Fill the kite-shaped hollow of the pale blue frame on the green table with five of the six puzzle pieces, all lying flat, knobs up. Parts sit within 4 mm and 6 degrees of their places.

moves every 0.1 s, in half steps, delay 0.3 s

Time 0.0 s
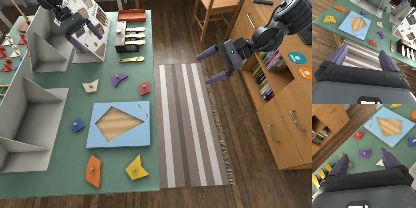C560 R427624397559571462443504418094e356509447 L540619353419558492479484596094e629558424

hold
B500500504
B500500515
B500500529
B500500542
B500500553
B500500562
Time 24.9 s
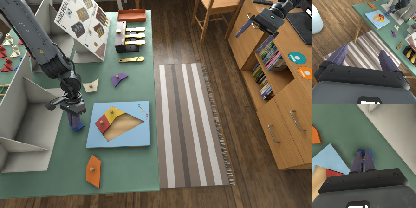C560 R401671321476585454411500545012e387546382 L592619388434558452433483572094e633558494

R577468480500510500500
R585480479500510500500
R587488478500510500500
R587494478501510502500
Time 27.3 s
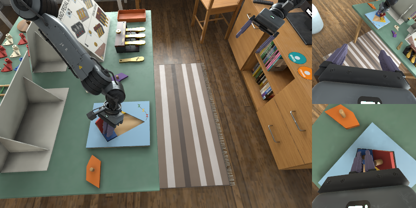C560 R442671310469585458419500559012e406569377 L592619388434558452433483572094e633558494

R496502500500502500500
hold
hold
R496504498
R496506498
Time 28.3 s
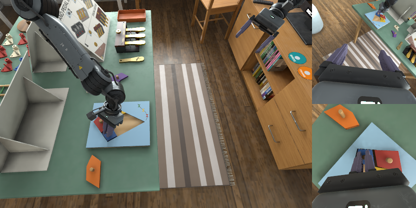C560 R442671310469586459420500560012e406569377 L592619388434558452433483572094e633558494

hold
hold
hold
hold
hold
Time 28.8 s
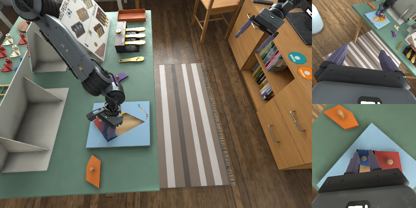C560 R441672309468585458420499560032e407569377 L592619388434558452433483572094e633558494

hold
R500482500
R500462504
R502450527502504499500
R506450553502510499500
R507462575502514499500e479510538
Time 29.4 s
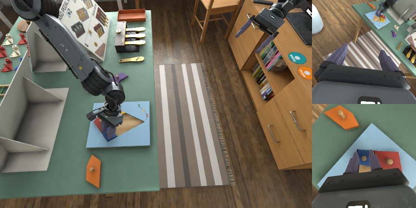C560 R441671310469585458420500560032e406568377 L592619388434558452433483572094e633558494

R509474590502518499500
R508482600502520499500
R508488600502520499500
R508494600502518499500
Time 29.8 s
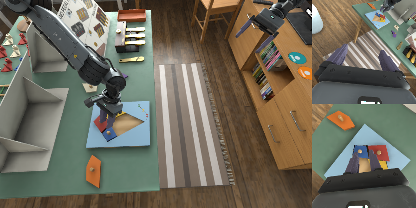C560 R442660320467586460423500564032e401567382 L592619388434558452433483572094e633558494

R510498599502518499500e523564610
R508502600503520501500e527560624
R506506604503522501500e521538613
R507506603502520499500e511518589
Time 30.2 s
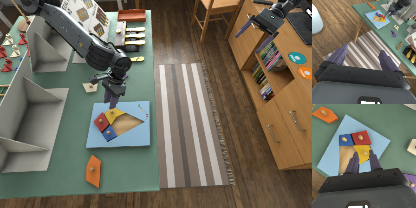C560 R444657344463587467434501575032e401579403 L592619388434558452433483572094e633558494

R507506598502520499500
R507510598502520499500
R506514601502518499500
R503516591499516498500
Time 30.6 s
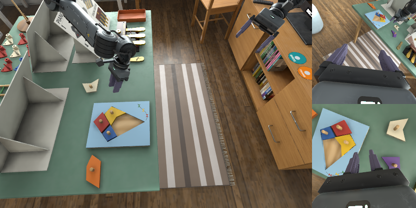C560 R446657366459587474446500584032e404585425 L592619388434558452433483572094e633558494

R499518577499516498500
R495522554502512499500
R495522535502508499500
R496514516
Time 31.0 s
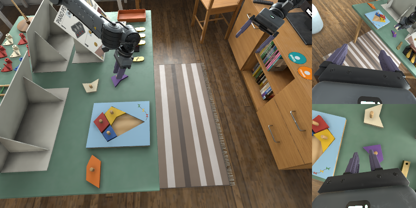C560 R447660385457588479457500590032e401582429 L592619388434558452433483572094e633558494

hold
hold
hold
R493518497
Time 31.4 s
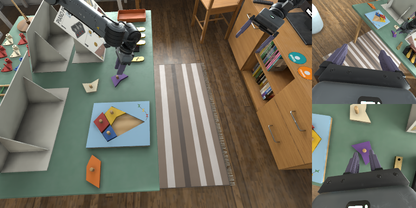C560 R446664393456588482463501593032e398580426 L592619388434558452433483572094e633558494

R486534492
R482538490
R483536494502500499468
R486526497
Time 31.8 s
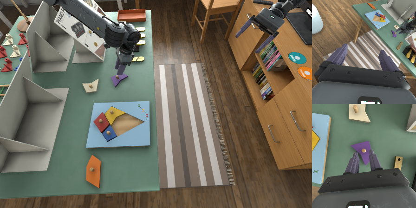C560 R445667393456588482463500593032e398579419 L592619388434558452433483572094e633558494

R491516496
R495508499
hold
hold
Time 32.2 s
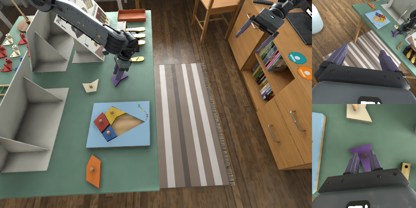C560 R442673392457588482463500593031e397577408 L592619388434558452433484572094e633558494

hold
R502480499
R502460496500496500500
R500452481501486502500
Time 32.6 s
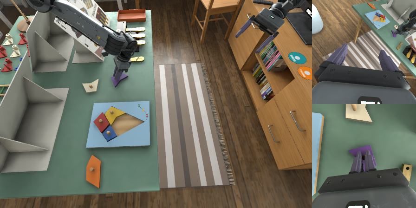C560 R441674391457588483463500593012e397577408 L592619388434558452433483572094e633558494

R503450459499476503500
R507460445498468501500
R509472441500464500500
R510480438500464500500
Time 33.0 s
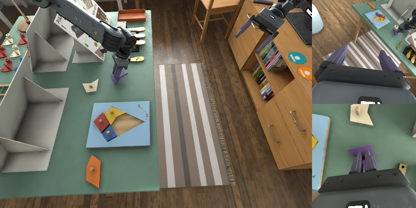C560 R441667390458589481458500591012e395577416 L592619388434558452433483572094e633558494

R512484442500464500500
R509488441500464500500
R507490442502464499500
R506492443502464499500
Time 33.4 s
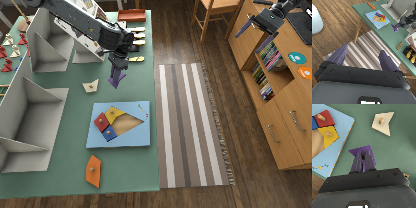C560 R444660377464588470436500577012e393572404 L592619388434558452433483572094e633558494

R508492444502464499500
R510494443499464498500
R512494442499462498500
R512494442499462498500
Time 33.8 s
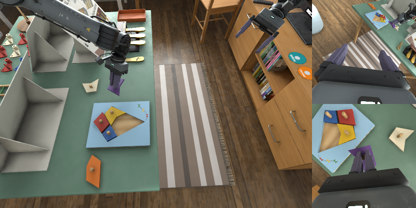C560 R446658364473588462418499557012e393556380 L592619388434558451433484572094e633558494

R512496442499464498500
R511498444500464500500
R511500444500462500500
R511502444499462498500
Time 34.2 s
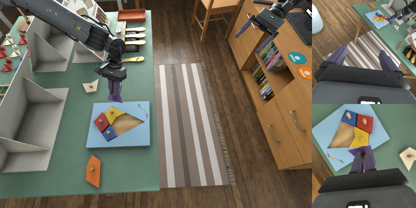C560 R448657351485588456405500531012e392545374 L592619388434558452433483572094e633558494

R511502444499464498500
R511504444500464500500
R511506444500464500500
R512506446500464500500
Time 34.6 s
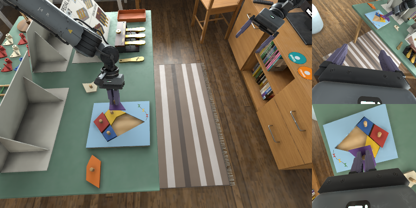C560 R450657339498588453400500504012e392541373 L592619388434558452433483572094e633558494

R511508447500464500500
R509514453500466500500
R509516460502472499500
R505520474502482499500
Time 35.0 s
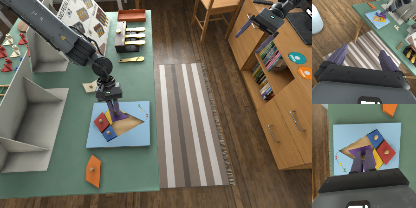C560 R453658327511588454403500476012e392540372 L592619388434558452433483572094e633558494

R501522486500490500500
R501516497
hold
hold
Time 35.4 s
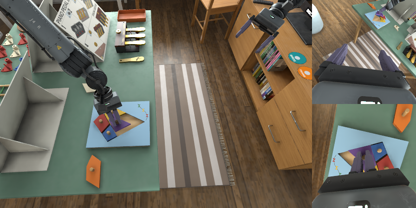C560 R455662318520589458410500456012e394543370 L592619388434558452433484572094e633558494

hold
R499520498
R501538497e518524494
R502536499
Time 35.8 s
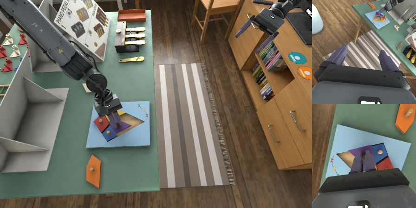C560 R455664317521588458411500455012e395544370 L592619388434558452433483572094e633558494

R501522497
R497514499498500501500
R497508499
R499506498
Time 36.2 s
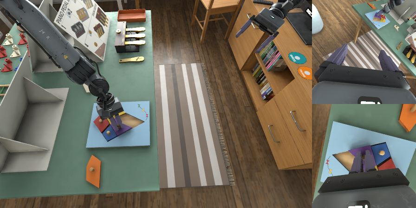C560 R455670317521589459411500455012e398548369 L592619388434558452433484572094e633558494

R499502498
hold
hold
hold
